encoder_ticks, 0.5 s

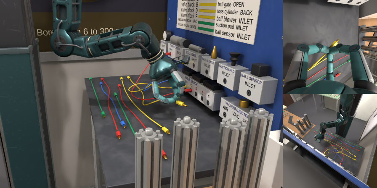R joints 30 -14 119 22 -75 85, 366 -176 73, 25 -53 -81, -62 -73 28, 1, tips 0 -10 136, 6 3 134, -8 5 137. Torso joints 752. Base. Camera 55 -895 375, 25 91 -34, 97 -26 1
2390,1887,3402,2293,1196,3010,1,0,-10,136,6,3,134,-8,5,137,752,0,0,2048

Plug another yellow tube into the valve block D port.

2342,1887,3431,2377,1123,2842,1,0,5,125,-9,-5,121,11,-6,119,752,0,0,2048
